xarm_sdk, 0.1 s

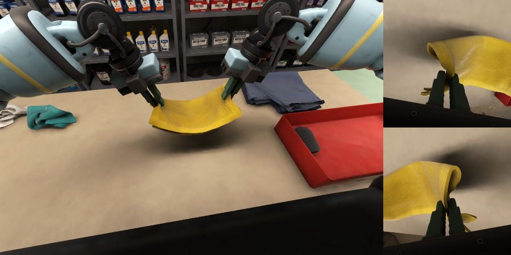R 512 -171 1037, 1 32 -95, 0 -95 -32, 7. L 511 37 1038, 0 -32 -95, -1 -95 32, 10. Base. Head -9 52. Camera 177 -11 1330, 61 -9 -78, -15 -99 0
right.set_servo_cartesian([511.6, -171.2, 1037.0, -161.6, -0.3, -0.1])
right.set_gripper_position(55)
left.set_servo_cartesian([510.5, 36.8, 1038.0, 161.3, -0.2, -0.4])
left.set_gripper_position(76)
base.move(0.0, 0.0, 0.0)
head.move(-8.7, 51.7)

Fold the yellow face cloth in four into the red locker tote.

right.set_servo_cartesian([511.8, -171.7, 1036.8, -161.5, -0.3, -0.1])
right.set_gripper_position(49)
left.set_servo_cartesian([510.7, 36.3, 1038.0, 161.4, -0.2, -0.4])
left.set_gripper_position(40)
base.move(-5.2, -33.0, 0.0)
